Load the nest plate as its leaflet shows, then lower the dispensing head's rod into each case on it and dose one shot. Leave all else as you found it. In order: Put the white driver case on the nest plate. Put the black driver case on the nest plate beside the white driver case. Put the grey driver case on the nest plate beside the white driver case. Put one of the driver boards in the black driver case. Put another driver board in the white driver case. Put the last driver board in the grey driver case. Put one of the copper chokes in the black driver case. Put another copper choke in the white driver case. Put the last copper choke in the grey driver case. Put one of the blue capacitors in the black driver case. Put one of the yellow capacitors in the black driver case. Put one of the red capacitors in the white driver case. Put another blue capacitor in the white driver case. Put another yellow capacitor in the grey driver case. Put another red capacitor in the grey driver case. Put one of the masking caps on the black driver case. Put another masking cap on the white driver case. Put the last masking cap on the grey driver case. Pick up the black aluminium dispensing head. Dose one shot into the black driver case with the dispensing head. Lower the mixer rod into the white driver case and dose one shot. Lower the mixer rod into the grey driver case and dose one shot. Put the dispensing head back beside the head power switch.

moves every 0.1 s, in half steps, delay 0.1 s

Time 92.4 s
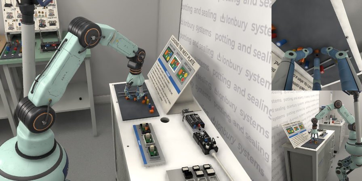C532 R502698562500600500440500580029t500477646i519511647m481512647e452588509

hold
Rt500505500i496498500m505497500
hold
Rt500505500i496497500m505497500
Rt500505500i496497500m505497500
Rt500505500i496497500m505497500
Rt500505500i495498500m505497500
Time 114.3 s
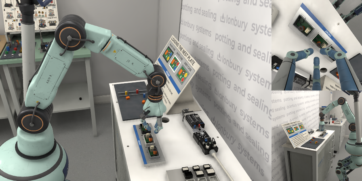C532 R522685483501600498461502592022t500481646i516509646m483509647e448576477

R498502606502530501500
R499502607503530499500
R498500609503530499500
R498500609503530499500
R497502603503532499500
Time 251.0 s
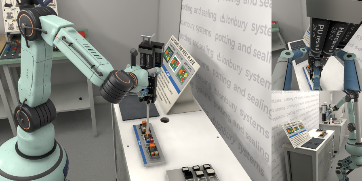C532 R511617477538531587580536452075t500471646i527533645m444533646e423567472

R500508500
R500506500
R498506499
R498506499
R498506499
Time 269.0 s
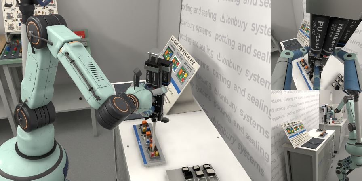C532 R516624457548527583574538445075t500470646i528532645m443533646e432570462

R500502500497500501500
R500502500496500502500
Rm500501500
hold
Rm498502499
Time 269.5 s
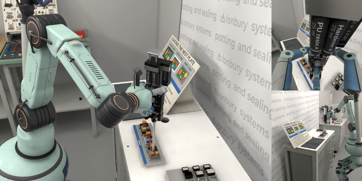C532 R516624457548529583574538444074t500470646i528532645m444532647e432570462

Rm498502499
Rm499501500
hold
Rm501499500
hold
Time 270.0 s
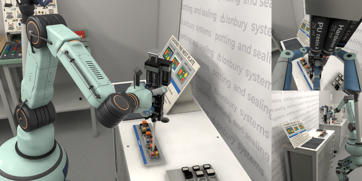C532 R516624457548529583574538444076t500470646i528532645m442534646e432570462

hold
hold
hold
hold
hold
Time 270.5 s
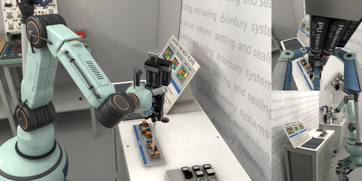C532 R516624457548529583574538444075t500470646i528532645m443533646e432570462

R500484500
R500464500
R500442500
R498432499
R498438499
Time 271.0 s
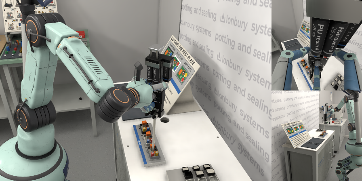C532 R516617457548530583574538444075t500471646i527533645m443533646e430569464

R498452499
R498472499
R498490499502500497500
hold
hold
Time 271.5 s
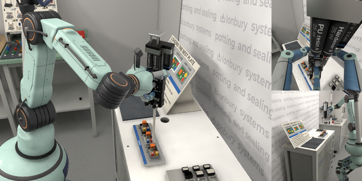C532 R516608457548529583574538444075t500471646i527533645m443533646e428568465

Rm497501501
Rm497502501
Rm497502501
Rm496502500
Rm495503500
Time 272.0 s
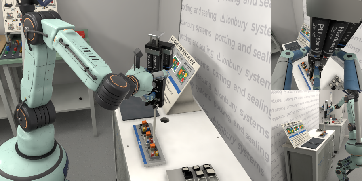C532 R516608457548529583574537444077t500471646i527533645m440535647e428568465

hold
Rm495503499
hold
hold
Rm496502499
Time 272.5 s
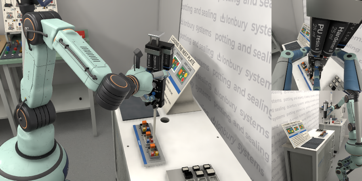C532 R516608457548529583574537444082t500471646i527533645m434538646e428568465

hold
hold
Rm497502499
hold
Rm497502499
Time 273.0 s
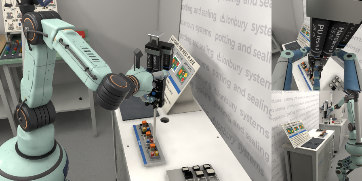C532 R516608457548529583574537444085t500471646i527533645m430541645e428568465

hold
hold
hold
R505492503488496500500
R511488505477490502500
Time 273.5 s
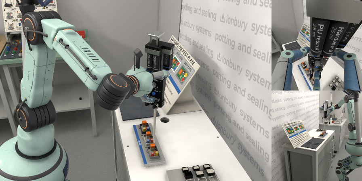C532 R516608457548529583574537444088t500471646i527533645m427542645e428568465

R518488509473488501500
R522490510473488501500
R528494516472490503500
R533500519472490503500
R538508525472490503500
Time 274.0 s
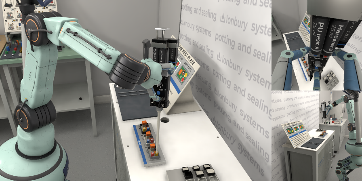C532 R522607459539550578579526444088t500471646i527533645m427542645e430569465

R544514528472490503500
R548520529475490502500
R550522530473488501500
R552528534472490503500
R554532535472490503500
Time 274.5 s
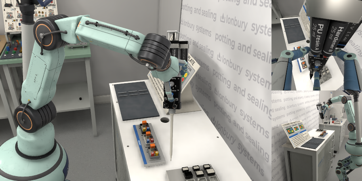C532 R535614468527572564584514448088t500471646i527532645m427542645e440573464

R555534536473490501500
R555538536473490501500
R554540538475490502500
R552544537475490502500
R551546536472488503500
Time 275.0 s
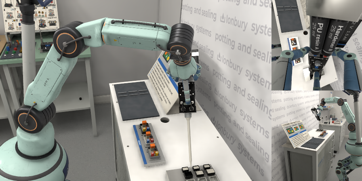C532 R549625476519586547588505454088t500471646i527532645m427542645e452579466

R549548535473488501500
R546552532473490501500
R542556530473490501500
R538560530475490502500
R535566527473490504500
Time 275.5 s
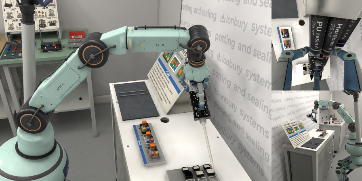C532 R562641485512596524593497463088t500471646i528532645m427542645e468592472

R532572524472488503500
R529576521473488501500
R523584520473490501500
R517590518475490502500
R512596515475488502500
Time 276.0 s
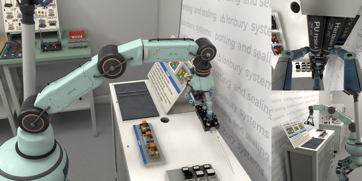C532 R571663491507600498596493474089t500471646i531530646m427542645e480607481

R510594511475490502500
R506586509477492502500
R503574507482492502500
R499552504487494501500
R499534502491496499500
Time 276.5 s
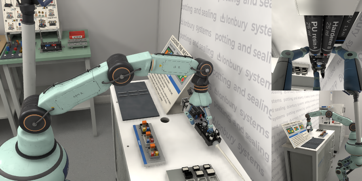C532 R574689493505597476599492485089t500471646i534529646m427542645e486620489

R499512502
R499498502498498499500
hold
hold
R499494502503500499500
